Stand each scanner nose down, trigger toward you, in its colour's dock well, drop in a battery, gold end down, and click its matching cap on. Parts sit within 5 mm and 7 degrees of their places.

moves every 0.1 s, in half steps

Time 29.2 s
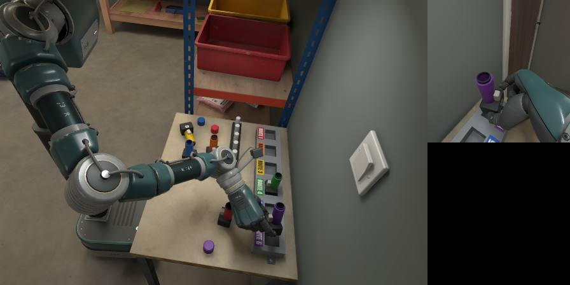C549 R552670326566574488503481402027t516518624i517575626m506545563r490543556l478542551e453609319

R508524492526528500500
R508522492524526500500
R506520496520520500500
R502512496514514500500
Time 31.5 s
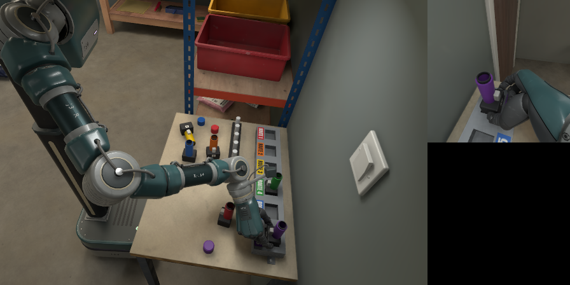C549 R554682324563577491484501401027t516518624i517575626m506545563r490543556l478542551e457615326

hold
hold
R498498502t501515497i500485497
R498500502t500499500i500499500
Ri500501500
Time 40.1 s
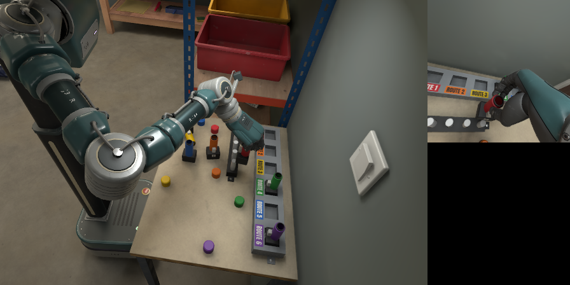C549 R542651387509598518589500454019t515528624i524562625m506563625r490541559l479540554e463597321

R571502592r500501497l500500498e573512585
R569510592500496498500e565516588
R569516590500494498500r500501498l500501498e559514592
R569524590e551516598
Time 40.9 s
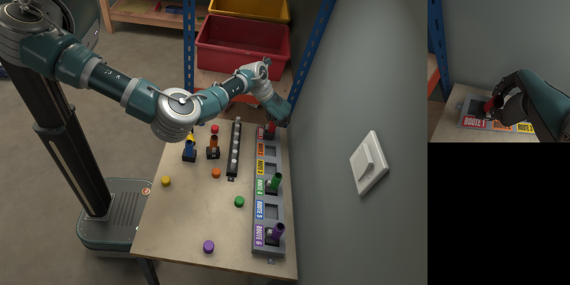C549 R570660422508598519591500460019t515528624i524562625m506563625r490542556l478541551e486602360

R528520536
R512510516
R502502506
hold
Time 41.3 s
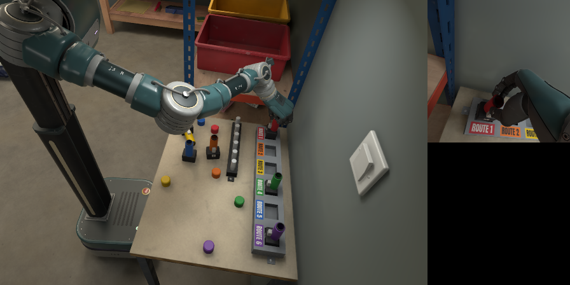C549 R573663425508598519592500460019t515528624i524562625m506563625r490542556l478541551e487603367

hold
hold
hold
R498500502
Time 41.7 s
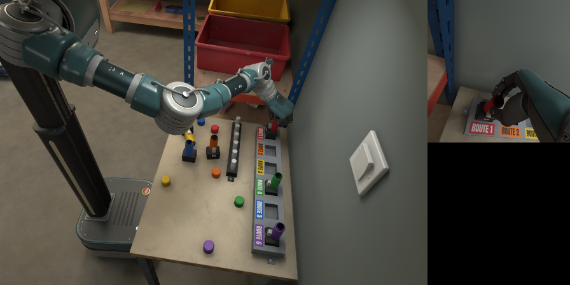C549 R573663425508598519592500460019t515528624i524562625m506563625r490542556l478541551e487603367

Ri497487496m500485493r500501499l500501500
hold
hold
R498496504498500500500
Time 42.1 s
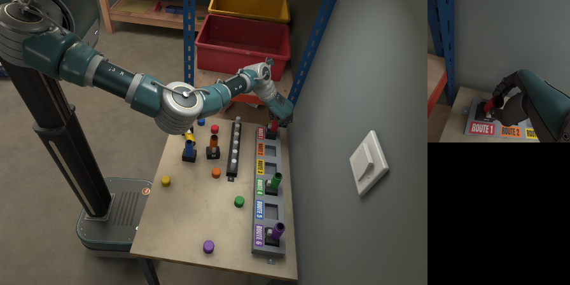C549 R573663425508598519592500460019t515528624i523562625m506563625r490543556l478542551e487603367

R498496504496500500500
R498500506494500500500
R496506506
R496512504498498500500
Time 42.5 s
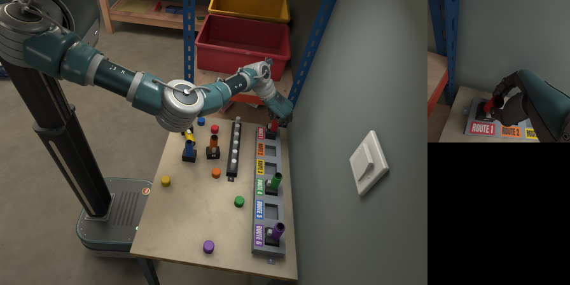C549 R573664426508598516592499460019t515528624i523562625m506563625r490543556l478542551e487603369

R496518500
R498518500
R498514502
hold
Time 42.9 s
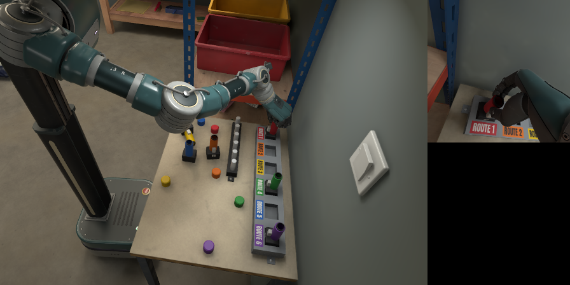C549 R573667425508598516592499461019t515528624i523562625m506563625r490543556l478542551e487605370

R496502502
hold
hold
R498500502t501520494i499490496m499489495
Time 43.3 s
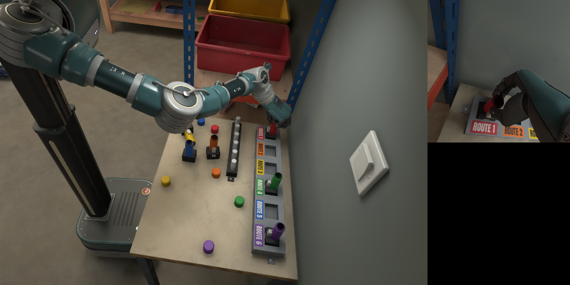C549 R573668425508598516592499461019t515528624i523562625m506563625r490543556l478542551e487605370

Rt500507499i500497499m500496499
R498500502t500499500i500501500m500501500
Rt500499500i499502500
Rt500499499i499502500m500502499
Rt500498500i500502500m500502500
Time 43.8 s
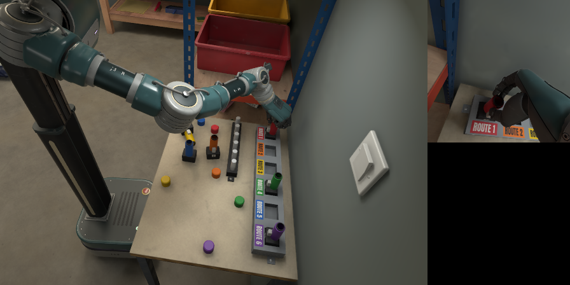C549 R573668425508598516592499461024t515525624i523564625m506565625r490543556l478542551e487605370

Rt500495500i500507500m500507500r500499502l500499501
R498498502t500490500i500512500m500512500
R498488502i500512500m500512500r500499505l501498505
R496476502m500507500l501499503
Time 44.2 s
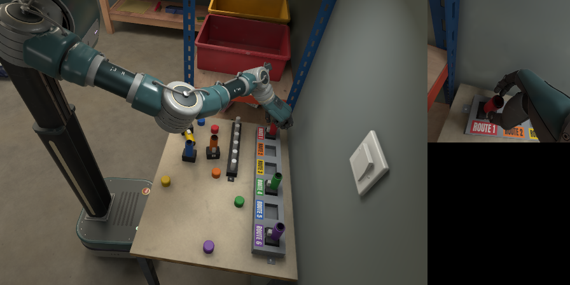C549 R573667426508598516592499461043t515517624i523575625m506576625r490542558l478541553e487605370

R488464498498496500500r500499507l501499506
R476458494500490500500e502480462
R460460486500480500500r500499504l500499504e494480438
R444466482502470500500l500500502e485486422
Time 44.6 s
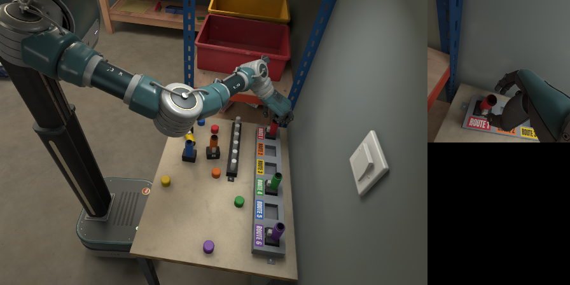C549 R569660424507598516595498468048t515515624i523578625m506578625r490541565l479539558e487602362

R430478478502464502500r500500501e475492414
R422488475502462502500e469494412
R420496475500460502500
R420498475500460500500
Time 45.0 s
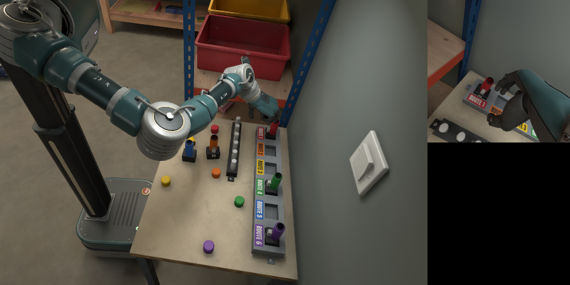C549 R554657419502598518600499493048t515515624i523578625m506578625r490540566l478539560e480600344

R420502475502460502500
R418506473502460502500
R420508473502460502500e456484436
R420510475502460502500e458480442
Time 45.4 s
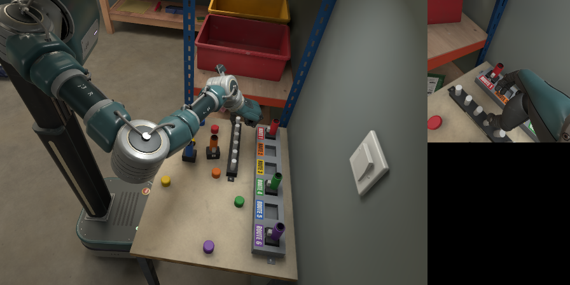C549 R537658413496598519598499522048t515515624i523578625m506578625r490541566l478539560e471598330

R422512475502460500500
R424518477502460500500
R432522478502464502500
R442522482500468502500
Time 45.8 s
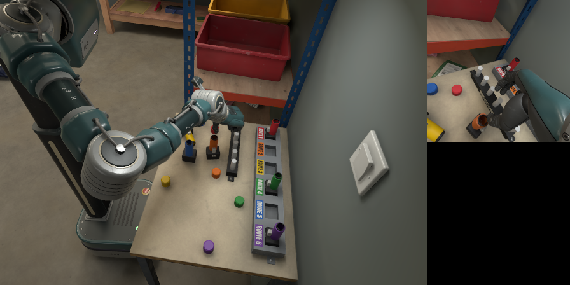C549 R522661408491598518588499548048t515515624i523578625m506578625r490541566l478539560e462596320

R456518488500476502500
R472514494500484500500
R486506500
hold
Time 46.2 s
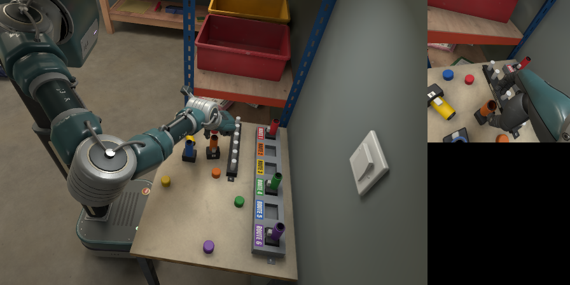C549 R516664406489598517581499559048t515515624i523578625m506578625r490541566l478539560e459595317

R498500502
hold
Rt500503500i501497500m500497500
R498506502t500505500i501495500m500495500
R498516502500498500500i500495500m500495500
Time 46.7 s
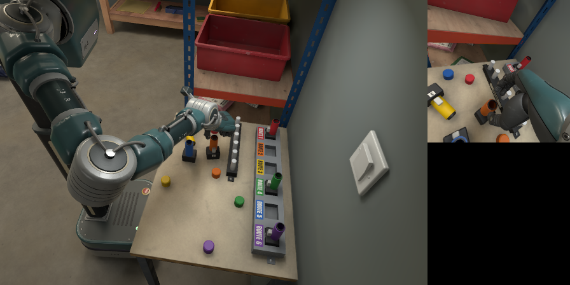C549 R516665406488598517581500559042t515518624i524575625m506575625r490541566l478539560e459595317

R498530504t500504500i500495500m500495500
R498540504t500504500i500495500m500495500
R496542502i500495500m500495500
R496536502t500503500i500495500m500495500
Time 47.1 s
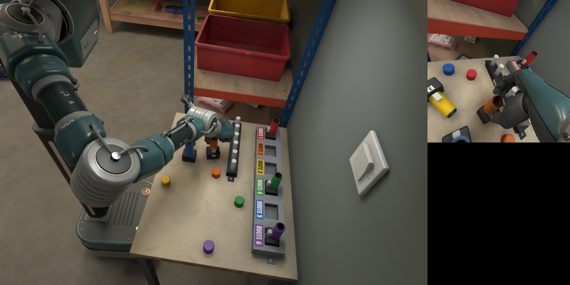C549 R515673406488598517581500559031t515522624i524569625m506569625r490541566l478539560e459598319

R498522502t500503500i500495500m500495500
R498510502t500504500i500495500m500495500e506498504
R500502502t500504500i500495500m500495500
Rt500504500i500495500m500494500
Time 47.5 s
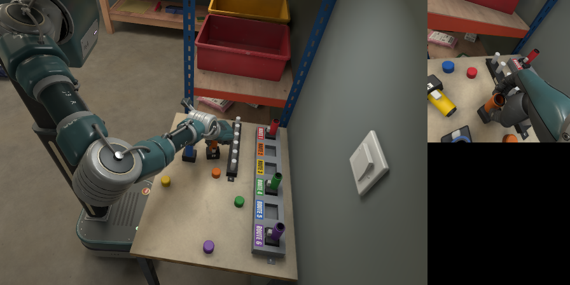C549 R516675406488598517581499559024t515525624i524563626m506563626r490541566l478539560e460599319

Ri499498499m500498499
Rt501515496i499494498m500494497r500500498l501500498
R496494502t502526492i498490496m499490495r500500497
R498484502500502500500t503528490i498487495m499488494l501500497
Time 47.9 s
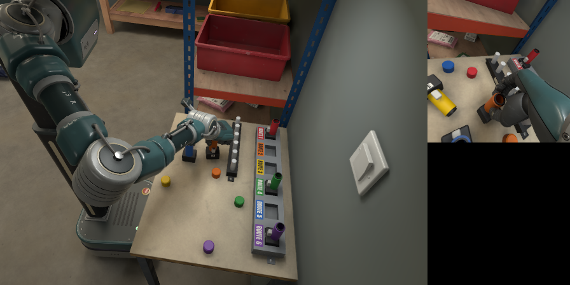C549 R515675406488598517581500559020t515527624i524563625m506562625r490540564l479539558e460599319

R502468502500510500500t503528490i498485495m499486494r500500497
R504456502500518500500r500500497l500500498
R506450502500526500500l500500498
R512448502500534500500r500500497l500500498
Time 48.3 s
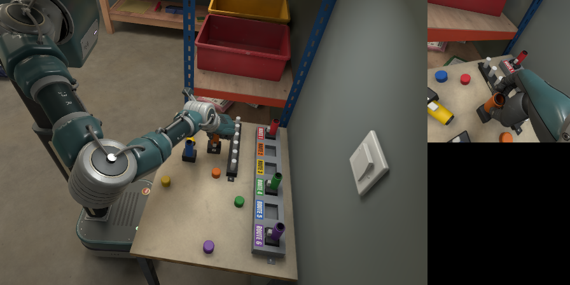C549 R517666406491598519588500547019t515528624i525563625m505561625r490540561l479540555e459598318

R518448502500538500500
R522448502498540500500r500501497l500501498
R524450502498540500500
R528454502500540500500
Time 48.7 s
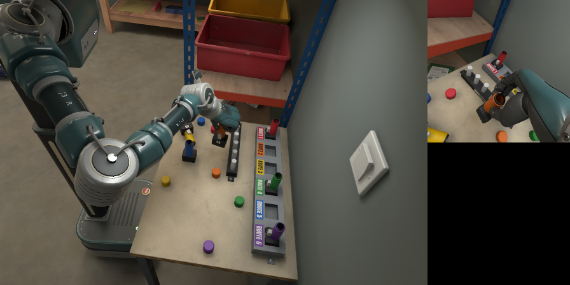C549 R522656406496598520598500520019t515528624i525563625m505561625r491541558l479540553e460599319

R534460500500540500500r499501498l500501498
R538464502500540500500e530494524
R544470502498540500500
R546474502498538500500
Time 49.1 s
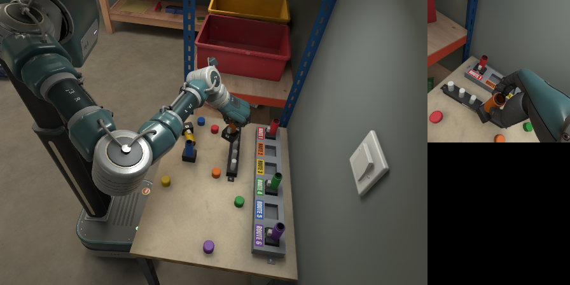C549 R531649406502598521600500491019t515528624i525563625m505562625r490542556l478541551e465598324

R548482502500538500500
R548488500500540500500
R550494500498540500500
R552496502498540500500
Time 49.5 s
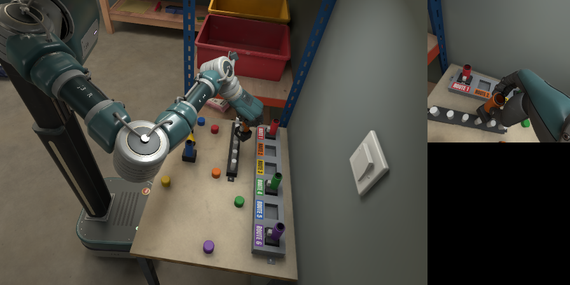C549 R542647405507598519593500464019t515528624i525563625m505561625r490542556l478541551e472600332

R550502502498540500500
R550506502500540498500
R550512502500540498500e530504554
R548516500498540500500t502527490i496484494r500501500
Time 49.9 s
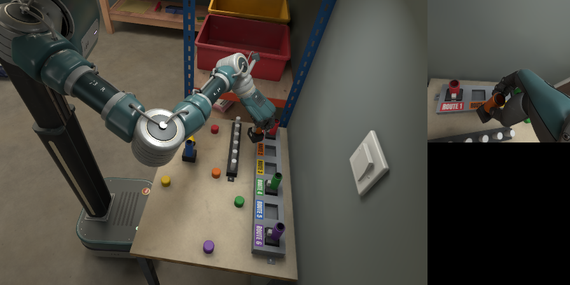C549 R553649405513598517579500439019t515528624i525563625m505561625r490542556l478541551e479602343

R548518502498540500500
R546522502500540500500
R542526502500540498500
R540528502498538498500
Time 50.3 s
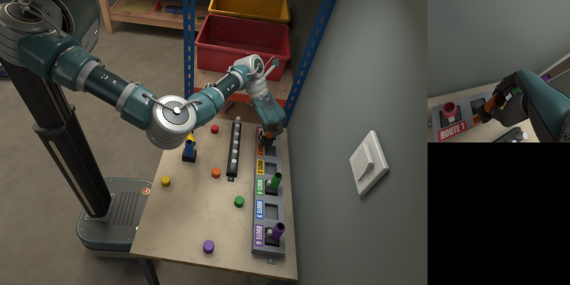C549 R563655405517598512558500419020t515528624i523563625m505561625r490543556l478541551e484604356

R536530502498536500500
R532530502500534500500
R522526502500528500500
R512518502500518498500
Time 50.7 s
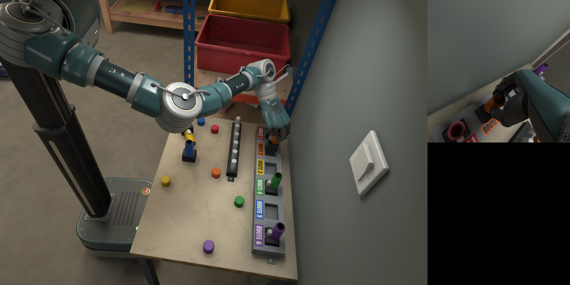C549 R570661405518598508539500408020t515528624i523563625m505561625r490543556l478541551e486605370

R504506502498510498500
R498500502
hold
hold
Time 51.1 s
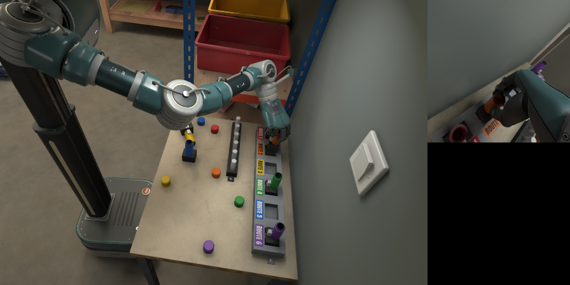C549 R570661405519598507537499407020t515528624i523563625m505561625r490543556l478541551e487606373

hold
R498504502498496500500
R496510502498492502500
R496516500496490502500
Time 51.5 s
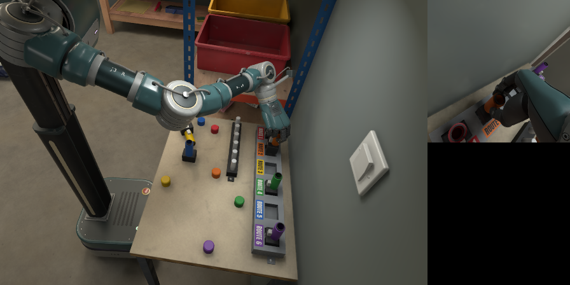C549 R570663405518598507540499408020t515528624i523563625m505561625r490543556l478541551e487606373

R496518502496492500500
R496522502498496500500
R498522502500498500500t501527490e500502508
R498520502
